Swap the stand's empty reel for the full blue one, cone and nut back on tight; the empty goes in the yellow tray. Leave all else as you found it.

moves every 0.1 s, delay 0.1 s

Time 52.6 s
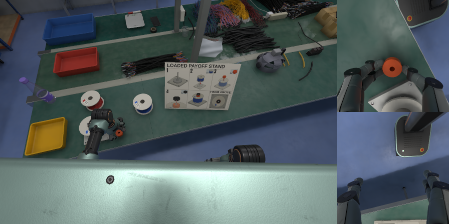C563 R562675270500600500400500502126t500425646i512574647m488574647e565613191 L425703319500600500462500407038t500528645i512472646m488473646e425627241

L500489499t500516500i500485500m500484500
L498480500t500523500i500479500m500478500
L488475502499498496500t500525500i500475500m500475500
L476475504497496491500t500528500i500477500m500473500
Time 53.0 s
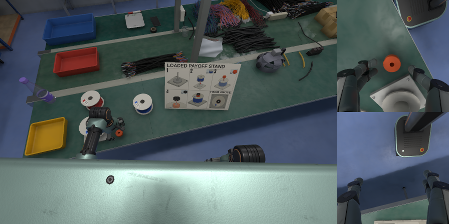C563 R562675270500600500400500502126t500425646i512574647m488574647e565613191 L424698319501600500462500407075t500546645i512454647m488455647e424627240

L464477505495493486500t500523500i500476499m500479500
L458478506494490483500t500514501m500487500
L461480506495490483500t500506500m500492499
L466483505496491485500t500504499
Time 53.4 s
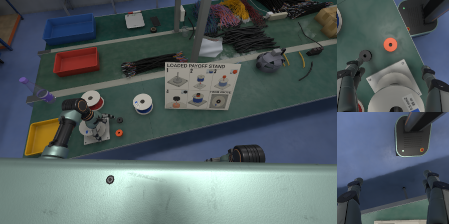C563 R562675270500600500400500502126t500425646i512574647m488574647e566613191 L409688321522597494474500404126t500573646i512427646m488429647e403620245

L464482505497491484500t500502499
L460483505497491484500
L467492504498493488500
L480505502500496493500
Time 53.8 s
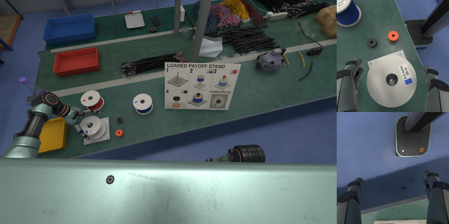C563 R562675270500600500400500502126t500425646i512574647m488574647e566613191 L393681323544590494486500401126t500575645i512426646m488426646e388609252

L492516501
L499521500500500500500
L502516499
L502507499
